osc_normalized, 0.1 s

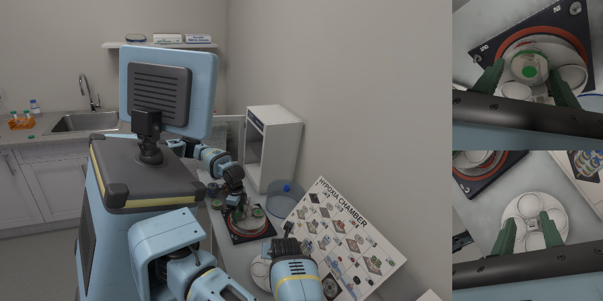R 395 -240 112, 37 45 -81, 76 -65 -2, 38. L 422 28 69, 7 -13 -99, 83 56 -1, 70. Base. Camera -72 -628 850, 47 74 -49, 85 -53 2

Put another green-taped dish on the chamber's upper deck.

[0.000, 0.000, 0.000, 0.000, 0.000, 0.000, 0.32, 0.000, 0.000, 0.000, 0.000, 0.000, 0.000, -0.27, 0.000, 0.000, 0.000]
